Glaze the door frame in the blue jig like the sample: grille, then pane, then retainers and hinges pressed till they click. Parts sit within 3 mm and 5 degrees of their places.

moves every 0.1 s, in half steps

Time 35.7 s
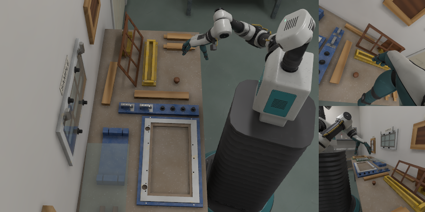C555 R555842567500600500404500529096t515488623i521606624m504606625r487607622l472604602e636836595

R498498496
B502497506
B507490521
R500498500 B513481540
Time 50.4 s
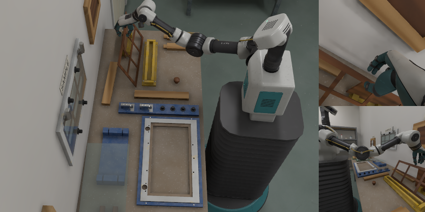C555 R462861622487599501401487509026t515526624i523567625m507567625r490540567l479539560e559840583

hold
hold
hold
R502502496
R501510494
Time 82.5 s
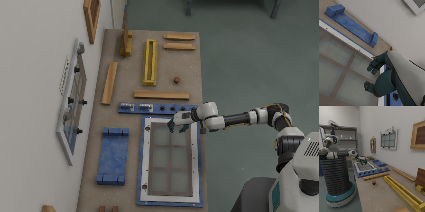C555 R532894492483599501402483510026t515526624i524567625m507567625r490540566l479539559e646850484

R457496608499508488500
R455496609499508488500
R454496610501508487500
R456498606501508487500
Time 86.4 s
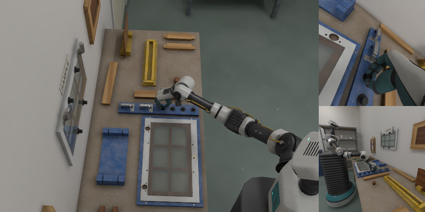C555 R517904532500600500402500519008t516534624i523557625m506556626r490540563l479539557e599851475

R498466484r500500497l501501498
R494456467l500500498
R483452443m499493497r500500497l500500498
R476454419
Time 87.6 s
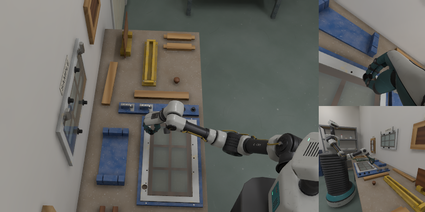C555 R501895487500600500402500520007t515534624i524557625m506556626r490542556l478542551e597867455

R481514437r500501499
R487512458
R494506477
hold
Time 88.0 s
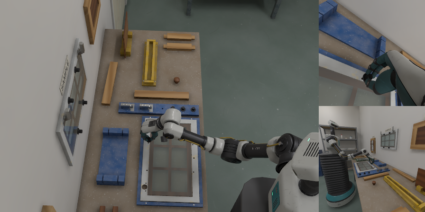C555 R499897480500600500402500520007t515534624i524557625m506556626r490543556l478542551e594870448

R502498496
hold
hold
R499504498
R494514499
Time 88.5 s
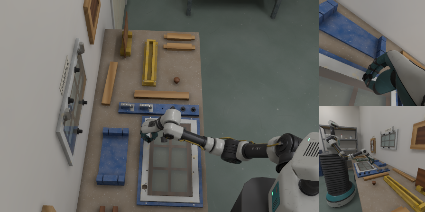C555 R499898480500600500402500520007t515534624i524557625m506556626r490543556l478542551e594870447

R494520499
R499518498
R502512499
R503510498
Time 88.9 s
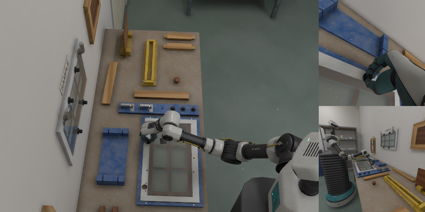C555 R498902480500600500402500520007t515534624i524557625m506556626r490543556l478542551e594870447

R502508499
R500508497
R500506497
hold
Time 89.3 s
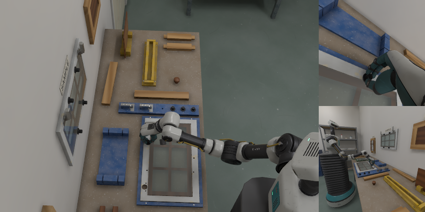C555 R498904480500600500402500520007t515534624i524557625m506556626r490543556l478542551e594870446

R503500498
hold
hold
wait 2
R502502499
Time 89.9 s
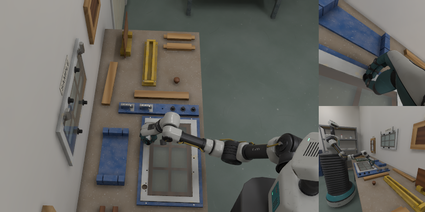C555 R498904480500600500402500520007t515534624i524557625m506556626r490543556l478542551e594871446

R503508498
R503512498t499512497m500494498
R505518496t500514496i499493498m500494498
R505522496t500516495i498493497m500493497
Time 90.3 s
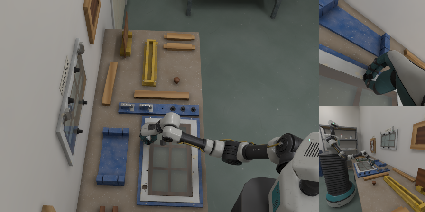C555 R498905480499600500402499520007t515534624i524556625m506555625r490543556l478542551e595871446

R505528496t500518494i498492497m500492497
R506532495
R506536495t502518494m500491495
hold
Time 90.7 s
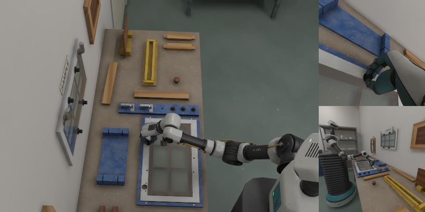C555 R498905480498600501402498520007t515534624i523556625m506555625r490543556l478542551e595871446

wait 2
R506530495t501514496i499495498m499493497r500501500
R506528495t501511497i499496499m499494498
R505522496t501509498i500497500m500495499
R505514496t501507498i500498500m500496499
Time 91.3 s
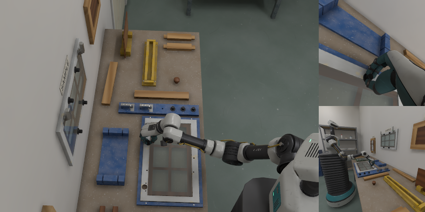C555 R498905480498600501402498520007t515533624i523556625m506555625r490543556l478542551e595871446

R505508496t501506499
R505502496t500505499i500499500m500498499
R503496498t500502500i500499500m500499500
R503490498t500499500i500501500m500501500
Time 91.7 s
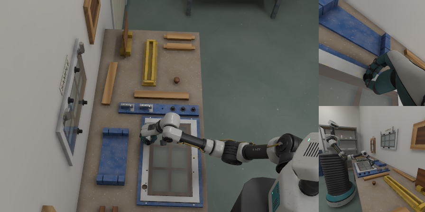C555 R498905480500600500402499520009t515533624i524557625m506556625r490543556l478542551e595871446

R503484498t500497500i499502500m500503500
R503478498t500495499i500504499m500505499
R505468504t500492500i500509499m500511499r500498503l501498502
R511462512t500496500i500510499m500511499r500499503l500499503
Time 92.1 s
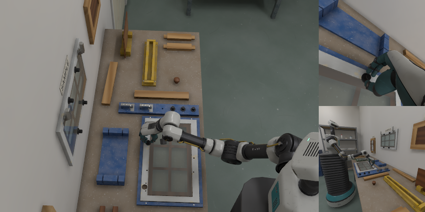C555 R498902480500600500402500520018t515528624i524561625m506561625r490543556l478542551e595870447

R525458534i500507500m500507500r500498507l501498506
R537456557i500502501m500501501r500499503l500499504
R551464581r500497504
R557474592r500499503l500500502
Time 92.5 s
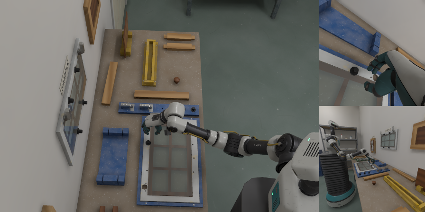C555 R504895490500600500402500520027t515526624i524568625m506568625r490541562l478540556e599868457

R564486599r500499503
R564490602
R567496602r500500502l500500502
R564498599
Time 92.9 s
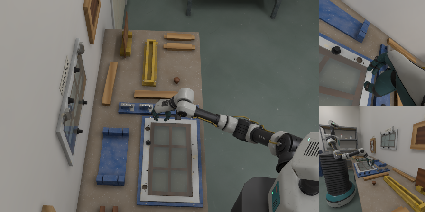C555 R516894509500600500402500519026t515526624i524568626m506567626r490540565l478540558e611861472

R562500596r500501501
R556504588
R548510576
R540514562
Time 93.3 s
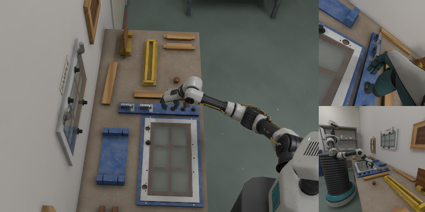C555 R526895526500600500402500519026t515526624i524568626m506567626r490540566l478540560e619853481

R529514543
R520510528
R511502512
hold
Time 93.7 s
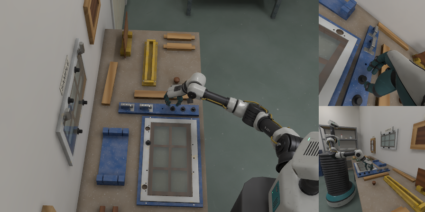C555 R530898533500600500402500520026t515526624i524568626m506567626r490540566l478540560e620850483

hold
hold
R501508494
R501518492
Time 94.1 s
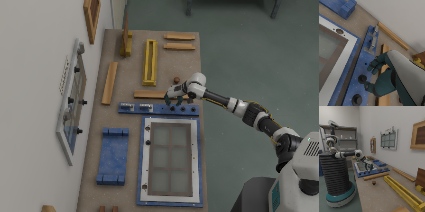C555 R530899532500600500402500520026t515526624i524568626m506567626r490540566l478540560e620850483

R501528492
R502526496t500504500i500494500m500494500
R503522498
R503516498t500504501i500494500m500494500
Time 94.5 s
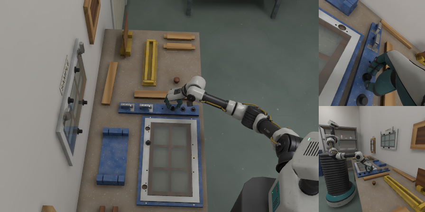C555 R530904532500600500402500520018t515529624i524563626m506562626r490540566l478540560e619853482

Rt500504500i500494499m500494499
R500502497t500504500i500494500m500494500
Rt500506500i500494500m500495500
Ri500495500m501500500
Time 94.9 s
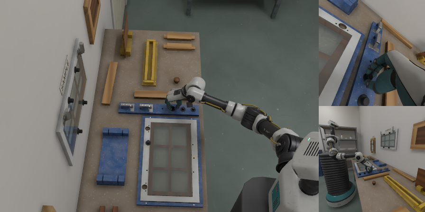C555 R530905532500600500402500520010t515532625i524557626m506557626r490540566l478540560e619853481

Rt500501499m500498499
Rt501508497i499496498m500495497r500500499l501500499
Rt501514495i498494497m499491496r500500497l501500497
hold
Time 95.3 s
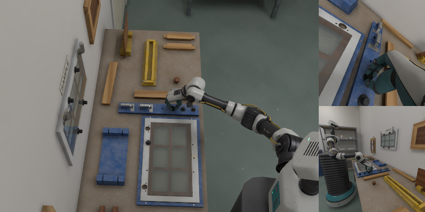C555 R530905532500600500402500520008t515533624i524556625m506556625r490540564l479540558e619853481

Rm500493498r500500497
R503492498r500500497l501500498
R503486498l501500498
R502478496m499493497r500500497l500500498
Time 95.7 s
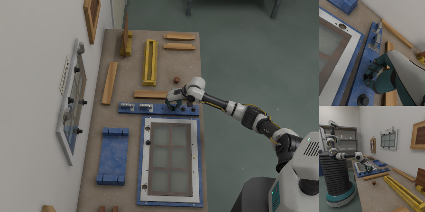C555 R530904532500600500402500520008t515534624i524556625m507557626r490540561l479540555e619853481

R500470490t501514496i498493498m499493496r500500497l500500498
R492458471
R485450452t502514495r500501497l500501498
R474450423t502515495m500493497l500501498
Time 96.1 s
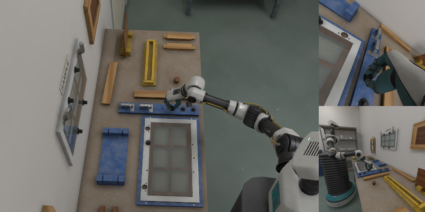C555 R528897526500600500402500520007t515534624i524556626m506556625r491541558l479540553e621852482

R467458403
R461474385i499492497m500492497r499501499l500501499
R459486382t502517494i498491496m499491496l500501499
R459496382t502518493r499501499
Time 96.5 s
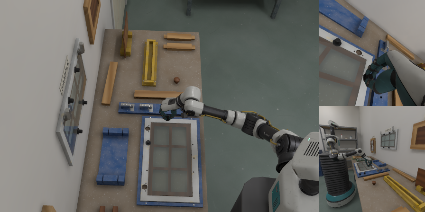C555 R521893506500600500402500520007t515534624i524556625m506556626r490542557l478542551e620859476

R456496381r500502499
R458498380
R458496380t501515495i499492497m500492496
R459498379t501512497i499493498m500493497
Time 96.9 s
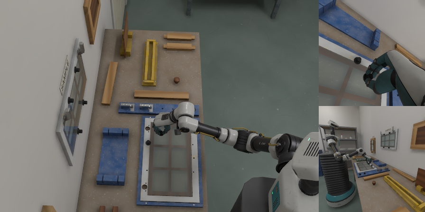C555 R514893487500600500402500520007t515535624i524556625m506556626r490543556l478542551e610870460

R458496380
R456496378
R458496380
R461500385
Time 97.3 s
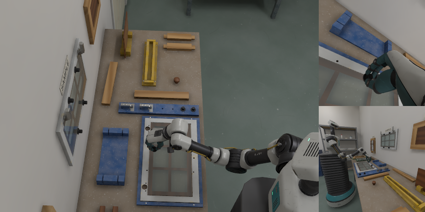C555 R505893464500600500402500520007t515534624i524556626m506556626r490543556l478542551e599876438

R464504395
R468512407
R474516423
R483516446
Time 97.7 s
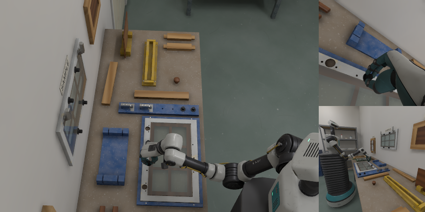C555 R499896445500600500402500520007t515534624i524556626m506556626r490543556l478542551e593876420

R489510464
R495504484
hold
hold
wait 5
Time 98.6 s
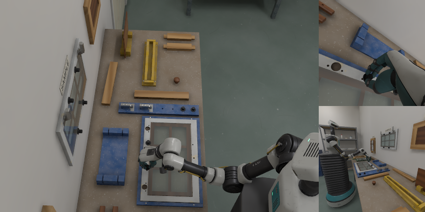C555 R497897442500600500402500520007t515534624i524556626m506556626r490543556l478542551e592876416

R499508498
R497518500
R497524500
R499520498
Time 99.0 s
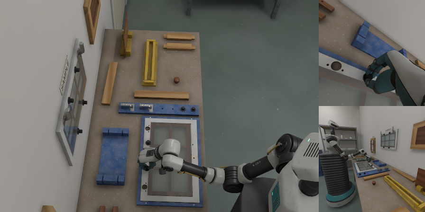C555 R497901443500600500402500520007t515534624i524556626m506556626r490543556l478542551e593876416

R500514497
R503510498
R503508498
R502508499
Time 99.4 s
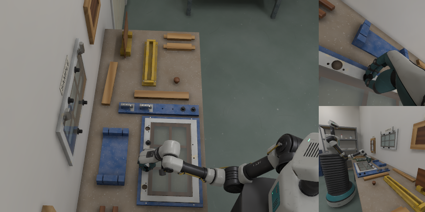C555 R497903442499600500402499520007t515534624i524556626m506556625r490543556l478542551e593877416

R502510499t500515495i498493497
R502512499t501517494i498492497m500493496
Rt501519493m500492496
Ri498492497
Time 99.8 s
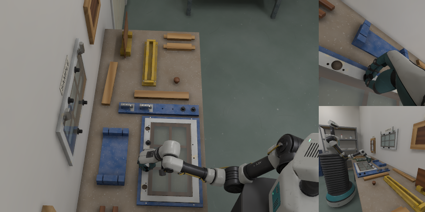C555 R496903442499600500402499520006t515534624i524556625m506556625r490543556l478542551e593877416

Rt501518494
hold
hold
R503504498
R503496498
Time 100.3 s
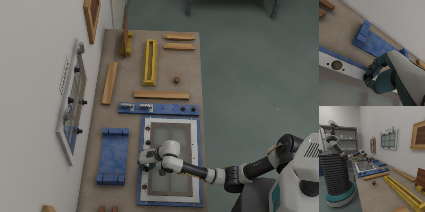C555 R497903442499600500402499520007t515534624i524556625m506556625r490543556l478542551e593877416

R503482498
R503470498500500500500
R500464497
R502472496
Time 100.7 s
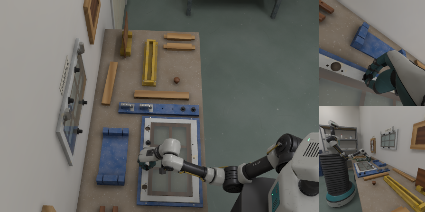C555 R497899442500600500402500520007t515534624i524556625m506556625r490543556l478542551e593876416

R500482497
hold
hold
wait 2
R503506498
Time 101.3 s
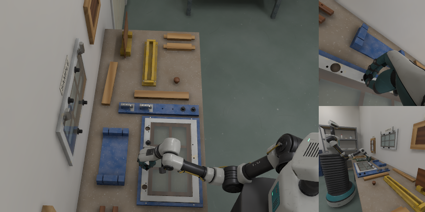C555 R497898442500600500402500520007t515534624i524556625m506556625r490543556l478542551e592876416

R505516496
R505522496
R503518498
R500514497
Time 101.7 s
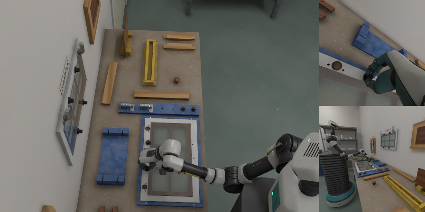C555 R497901442500600500402500520007t515534624i524556625m506556625r490543556l478542551e593877416

R502510499
R500508497
R502508499
R502508499
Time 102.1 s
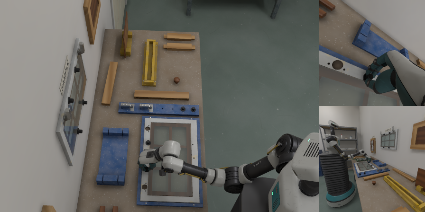C555 R497904442500600500402500520007t515534624i524556625m506556625r490543556l478542551e594877416

R502504499
hold
hold
R502498499
R502502499
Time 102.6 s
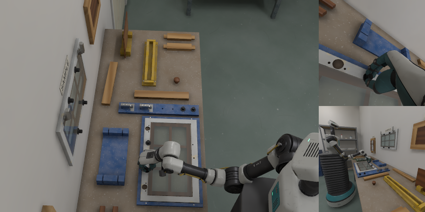C555 R497905442500600500402500520007t515534624i524556625m506556625r490543556l478542551e594877416

R503508498
R503514498
R504518499
R506524498
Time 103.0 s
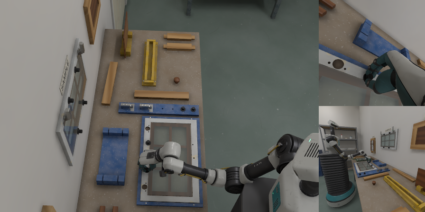C555 R497905442498600500402498520007t515534624i524556625m506556625r490543556l478542551e594877416

R506530498
R506534498
R508536497
R507536500
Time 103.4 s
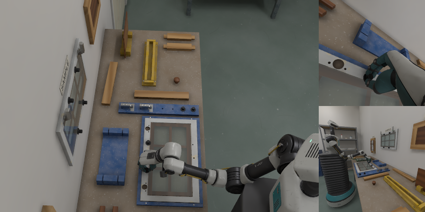C555 R497905442497600500402497520007t515534624i524555625m506556625r490543556l478542551e595877416

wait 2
R507534500t502515495i499494498m499493497
R506530498t501512496i499495498m500495498
R506524498t501510497i499496499
R506518498t501508498i499497499m500497499
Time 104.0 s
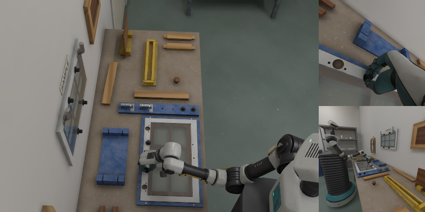C555 R497905442497600500402497520007t515533624i524555625m506556625r490543556l478542551e595877416

R506510498t501507498
R504502499t500505499i499498500m500498500r500500501
R504496499t500502500i500499500m500499500r500500501
R503492498t500499500i500501500m500501500r500500499
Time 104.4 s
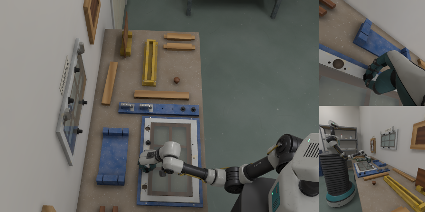C555 R497905442499600500402499520009t515533624i524556626m506557626r490543556l478542551e594877416

R503486498t500497500i500502499m500503499r500500499
R503478500t500495499i500504499m500504499
R507464510t500492500i500510500m500510500r500499502l500499504
R514458522t500496500i500511500m500509500r500498506l500499503
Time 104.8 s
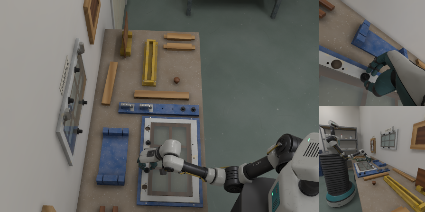C555 R498901443499600500402499520022t515527624i524564625m506564625r490542557l478541553e594877417

R527454547i499507500m500506500r500498504l501498506
R540458572i499502500r500497504l500499503
R553468593r500499505l500500503
R558480604i500499500l500500502
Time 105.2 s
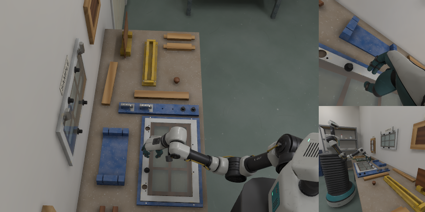C555 R505895457499600500402499520026t515526624i524568625m506568625r490540563l478540557e597878429

R559492608i500499500
R559494608r500500502
R559496608r500500501l501500501
R557496607
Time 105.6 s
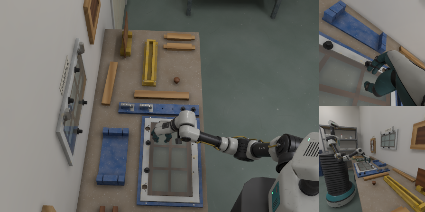C555 R514894475499600500402499520026t515526624i524567625m506568625r490540566l478540558e610875452

R559498608
R559496608l500499501
R560496610
R560496610
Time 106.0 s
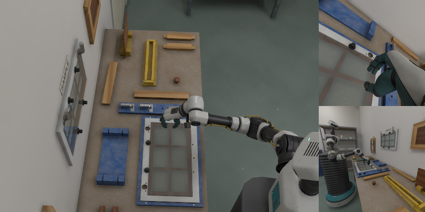C555 R526894499500600500402500520026t515526624i524567625m506568625r490540566l479539560e625863474

R559496608
R557496607
R554500602
R552504596
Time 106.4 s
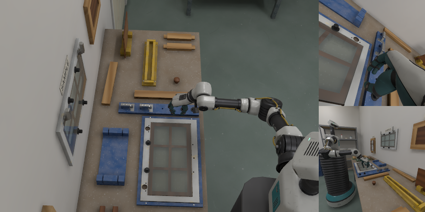C555 R536894516500600500402500520026t515526624i524567625m506568625r490540566l479539560e637845488

R545510583
R536514567
R527514547
R518510531
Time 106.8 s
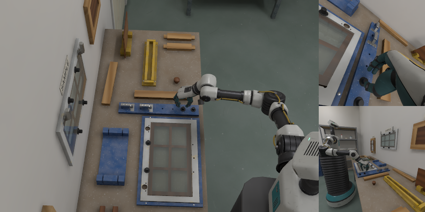C555 R543897531499600500402499520026t515526624i524567625m506568625r490540566l479539560e639838492

R509504513
hold
hold
hold
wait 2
